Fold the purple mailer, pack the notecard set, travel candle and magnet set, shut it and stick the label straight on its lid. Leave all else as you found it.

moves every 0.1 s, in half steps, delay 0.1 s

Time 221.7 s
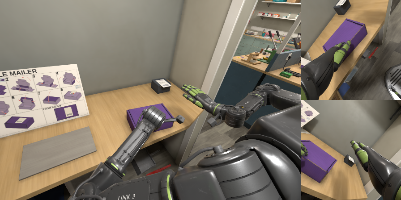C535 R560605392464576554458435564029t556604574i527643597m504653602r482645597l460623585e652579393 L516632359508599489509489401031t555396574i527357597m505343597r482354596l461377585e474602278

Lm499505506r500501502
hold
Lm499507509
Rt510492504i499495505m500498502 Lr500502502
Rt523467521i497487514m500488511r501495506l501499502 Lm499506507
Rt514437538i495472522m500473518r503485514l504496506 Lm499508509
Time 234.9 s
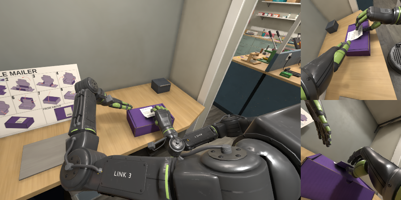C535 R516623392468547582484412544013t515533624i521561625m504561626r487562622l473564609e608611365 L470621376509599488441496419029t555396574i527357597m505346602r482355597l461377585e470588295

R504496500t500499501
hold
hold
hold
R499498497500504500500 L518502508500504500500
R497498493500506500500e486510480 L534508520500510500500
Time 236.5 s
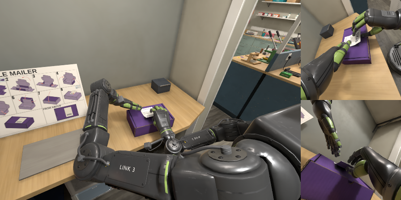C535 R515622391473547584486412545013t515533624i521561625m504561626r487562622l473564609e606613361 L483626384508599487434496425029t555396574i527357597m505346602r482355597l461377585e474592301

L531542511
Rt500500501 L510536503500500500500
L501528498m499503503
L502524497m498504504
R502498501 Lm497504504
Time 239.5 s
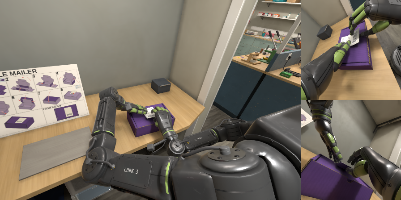C535 R517623389470547583485412544014t514532625i521561625m504561626r487562622l473564609e608614362 L489635387510599491434500425032t555396574i527357597m507342596r483352593l461377585e477597302

R522488478t501500500 Lm495506507
R534478483e527516493 Lm495506508r498505506
R540470498492496498500e544516505 Lm495507508r498505506
R544464517482490494500e553502529 Lm495508509r498506507
R535472528476486490500e549490538 Lr499506507
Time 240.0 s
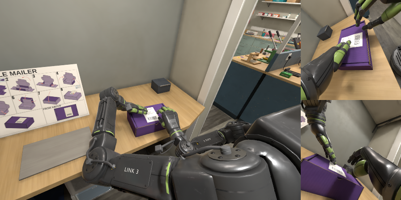C535 R524618385469551580483414548014t515532625i521561625m504561626r487562622l473564609e615617362 L489634387510599492434501425031t555396574i527357597m506343597r482352594l461377585e478597303

R522486529472484488500e542486534 Lm495509510r499507508
R511496528472482488500e535484530 Lm495510510
R509498528471482490500e534482529 Lm495510511r499507507
R510498529471482490500e531480530 Lr500507507
R510498529471482490500e528478531 Lr500507507
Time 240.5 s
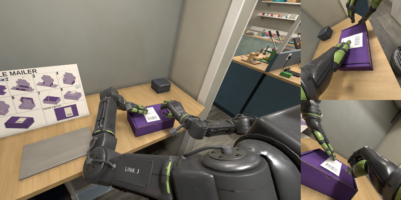C535 R529616392464573559466431564014t515532625i521561625m504561626r487562622l473564609e627613371 L489634387511599492434501425030t555396574i527357597m505345599r482355596l461377585e478597303

R509500528471482490500e527474530 Lm495511511r500507508
R507500527471482490500 Lm495511511
R509502528470482487500 Lm495511511
R509502528470484487500 Lm495511511
R509500528471484490500
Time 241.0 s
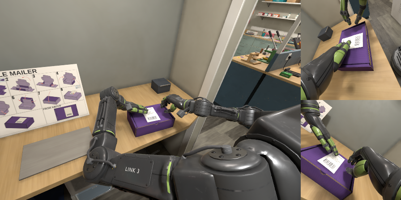C535 R531618399465589530448455573014t515532625i521561625m504561626r487562622l473564609e634606379 L490634387511599493434501425030t555396574i527357597m505346601r482355598l461377585e477597303

R509502528471482490500 Lm494511511
R509502528469482489500 Lm494511512
R506502529469482489500 Lm494512512
R505500519479488492500
R503498507 Lm494510510
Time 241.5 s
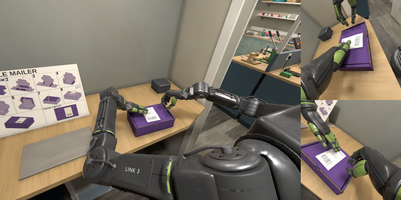C535 R533619406472596500433480572014t515532625i521561625m504561626r487562622l473564609e638597385 L490634387511599493434502425030t555396574i527357597m505346601r482356598l461377585e477597302

Lm494511511
R501500498500500500500 Lr501505505
hold
R503518499
R504544500500498500500 Lm494511511
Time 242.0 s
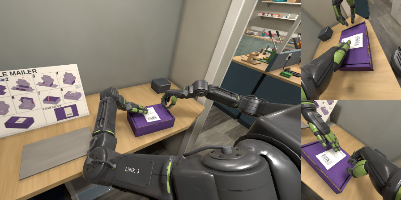C535 R533619406472596498432482571014t515532625i521561625m504561626r487562622l473564609e638596386 L490634387511599493434502425030t555396574i527357597m504346601r482355598l461377585e477597302

R504550500e512514491
R503536499
R503518499 L513516494487488506500
L529516494487474506500r502505506
R500512500 L543514495488468505500m495511510
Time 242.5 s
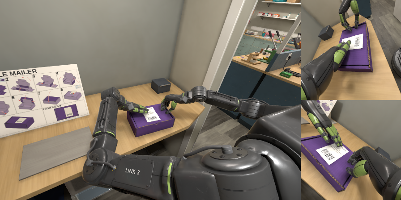C535 R534627406472596498432481571012t515533624i521561625m504561626r487562622l473564609e640599384 L491633387511599493439501421029t555396574i527357597m504347602r481356599l461377585e477598302

L548514498486466503500m495511509r502503504
L551516500486466503500r502504504
Rt502498501 L551516500486466503500m498507506r502501500
L551514496486468503500m499506506r501500499
Rt502498501 L551514493486470503500m500505505
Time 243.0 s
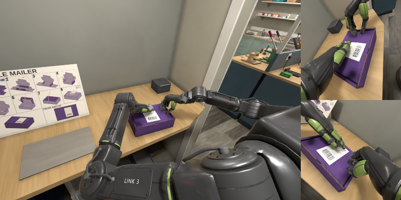C535 R534627405472596498432482571013t514533624i521561625m504561626r487562622l473564609e640599384 L503633387514599497467501406027t555396574i527357597m499351605r483359602l461377585e478602295

Rt502498501 L547514484487476502500m500505506
L542512469488484500500m502506506
Rt502498500 L535512460488490500500m504507508
L532510458490492501500m505508508r500501501
L531510456491490499500m506508509r500500501
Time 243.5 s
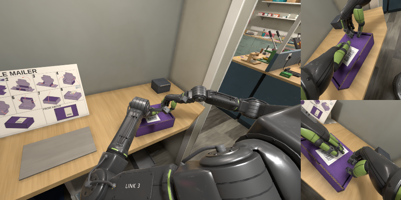C535 R534627406472596498432482571013t516532624i521561625m504561626r487562622l473564609e640599385 L513633381514599497486499401029t555396574i527357597m497347601r483357599l461377585e479605290

L531510456491490499500m506508509
L530508457491490499500m506508509r499500500
L530508457493490500500m507508509r499500500
Rt500498501 L521508457493492500500m506508509
L508506458494492499500
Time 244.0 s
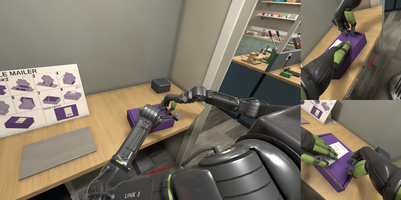C535 R534627406472596498432482571014t516532624i521561625m504561626r487562622l473564609e640599385 L520634371514599498496499400029t555396574i527357597m506346602r482355597l461377585e480608283

L489506468r500501501
L470506480m500510509
Rt500498501 L465504500m499510509
Rt500498502 L470506524m497508508
R500512500 L476508537493498500500m494505505
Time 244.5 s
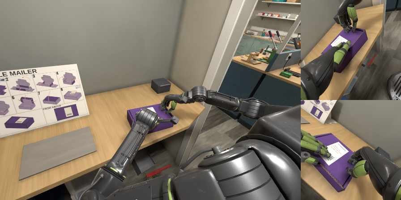C535 R534627406472596498432482571013t515533624i521561625m504561626r487562622l473564609e640599384 L516633367514599499498499400027t555396574i527357597m515351605r482355598l461377585e477605276

Rt501497501 L478508541m492504504
Rt501496501 L477508542m491503503
L477510542m490503503
L477510542m490503503
L478508541m490503504
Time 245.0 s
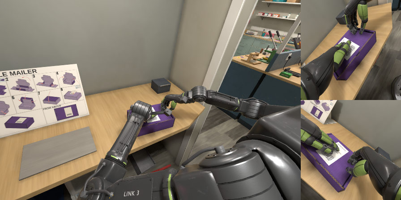C535 R534626406472596498432482571013t515533625i521561625m504561626r487562622l473564609e640599384 L510633378514599499498499400028t555396574i527357597m511349603r482355598l461377585e478606285

Rt501496500 L483508529m490503504
Lm489503504
Rt501496500 Lm490505505
L498510499m491505505r500500499
Rt500496501
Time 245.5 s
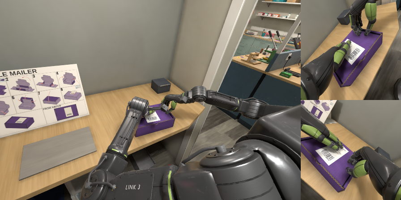C535 R534627406472596498432482571013t515532624i521561625m504561626r487562622l473564609e640599384 L508633383514599499498499400029t555396574i527357597m504347602r482355598l461377585e479605290

L504510489
L516510472
L524510463m496506506r500500501
L529508459m497507508r500499500
L530508457m501508509r500501502
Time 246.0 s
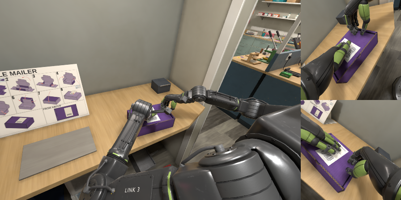C535 R534627406472596498432482571014t515532624i521561625m504561626r487562622l473564609e640599385 L512634379513599499499499400030t555396574i527357597m497344599r482354596l461377585e479606287

L530508457m503508510
Rt500497502 L531508460m505508509r500502503
L531508460m505509510
L532508458m505508509r501502502
Rt500497501 L532508458m503509510r501504504
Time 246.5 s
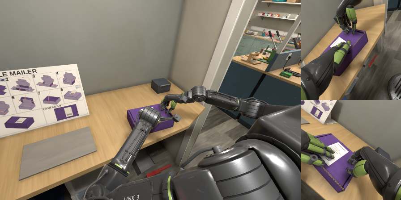C535 R533626406472596498432482571014t515532625i521561625m504561626r487562622l473564609e640599385 L519634369513599499499499400030t555396574i527357597m499345600r482354597l461377585e479607280

L525508470m503510510
Lm504510510r500501501
Rt500497500 L504508493m505509510
Lm505509510
Lm505509510
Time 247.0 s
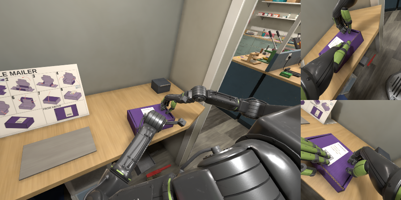C535 R533626406472596498432482571014t515532625i521561625m504561626r487562622l473564609e640599385 L522634364513599499500499400030t555396574i527357597m502346601r483355597l461377585e479608277

Lm505510510
Rt500495500i500503500m500503499r500503500l500502500 Lm505509509
R503504499t500482500i500515500m500513499r500512500l500511500 L505506496m505509509
R503490499t501466499i500526500m500526500r500526500l498524500 L505502496m505510510
R502476497t501458497i500526500r500523500l499523499 L506498494r499501500
R503468495t500465495m501517500l501515498 L508496495
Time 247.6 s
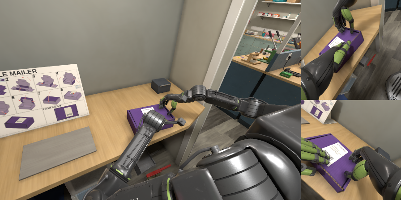C535 R533625406473596497432483571055t516510625i521581626m503580625r487580622l471582610e640598385 L522634364514599499500499400029t555396574i527357597m505347602r483356598l461377585e479608277

R510464494t500494499r500508499l502505499 L508496495r499500500
R517464494t501509502m500504500 L506496494m501507506r500499499
R531466491t501513503l500502500 L505494496
R548468486t500507501l500502499 L504492498496502500500m500504504
R558470485t498503500 L504486498m499501502
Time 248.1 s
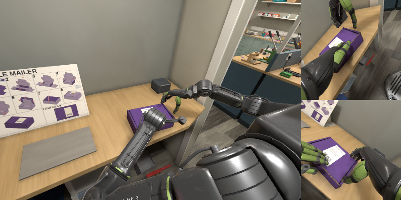C535 R538617404472596498432482571076t517500624i521591625m504591625r487592621l473591608e642596386 L523632364514599497499497400026t555396574i527357597m508352607r482356597l461377585e479607278

R561472483 L505476496m498500501
R561474483l499503499 L500464493m498497497
R563472484 L492456490m498495494
R561474483 L469456477m498495494
R559474484e555476498 L441460463m499496496
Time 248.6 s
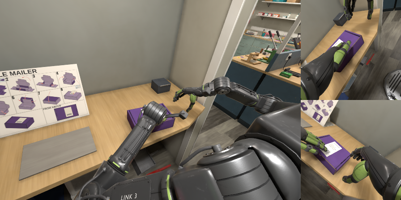C535 R555609400472596498432481571074t515502624i521591625m504591625r487592621l473592608e657593386 L521624362514599496498496400028t555396574i527357597m505349605r482355597l461377585e477605280

R560474482 L424460452e456428425
R560472482 L420460450e459418415
R544480489 L418462449
R519492495 L422464451
L438470463
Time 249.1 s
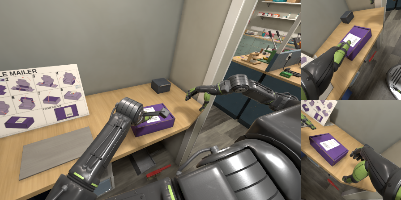C535 R568604396472596498432482571074t515502624i521591625m504591625r487592621l473592608e671587384 L500613350514599496498496400029t555396574i527357597m504346602r482355597l461377585e467585261

L459480476
L472486484
L475486483e500450472
L477486484
L478486482
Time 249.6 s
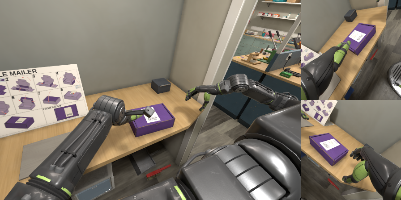C535 R568604396472596498432482571074t515502624i521591625m504591625r487592621l473592608e671587384 L490608344514599496498496400029t555396574i527357597m504346602r482355597l461377585e465565248

L483488485
L492494490
hold
hold
L503498499
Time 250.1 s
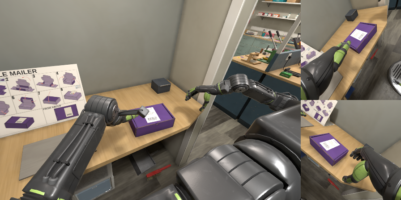C535 R568604396472596498432482571074t515502624i521591625m504591625r487592621l473592608e671587384 L486607342514599496498496400029t555396574i527357597m504346602r482355597l461377585e467570246

hold
hold
hold
hold
hold
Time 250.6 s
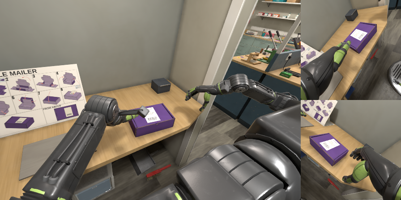C535 R568604396472596498432482571074t515502624i521591625m504591625r487592621l473592608e671587384 L486607342514599496498496400029t555396574i527357597m504346602r482355597l461377585e466570246

hold
hold
hold
hold
hold
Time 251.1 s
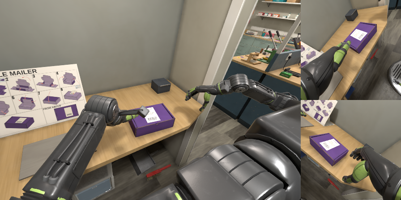C535 R568604396472596498432482571074t515502624i521591625m504591625r487592621l473592608e671587384 L486607342514599496498496400029t555396574i527357597m504346602r482355597l461377585e466570246

done
